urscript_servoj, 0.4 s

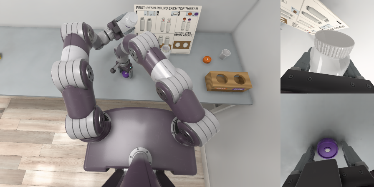R joints -38 66 1 75 0 38 69, 454 120 16, 0 0 -100, -51 -86 0, 78. L joints 9 51 29 67 -63 -82 -13, 652 89 260, 59 -80 14, 53 51 68, 70. Torso joints 778. Base. Head 2 68. Camera 1 4 769, 37 1 -93, 3 -100 0
servoj([-0.6661, 1.1579, 0.0241, 1.3008, -0.0010, 0.6608, 1.2050]) # right
rq_move(44) # right
servoj([0.1647, 0.8838, 0.5093, 1.1616, -1.0957, -1.4390, -0.2330]) # left
rq_move(64) # left
set_torso([0.778])
set_base([0.000, 0.000, 0.0000])
set_head([0.0347, 1.1854])

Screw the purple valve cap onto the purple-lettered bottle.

servoj([-0.6659, 1.1609, 0.0227, 1.2968, -0.0015, 0.6665, 1.2052]) # right
rq_move(133) # right
rq_move(90) # left
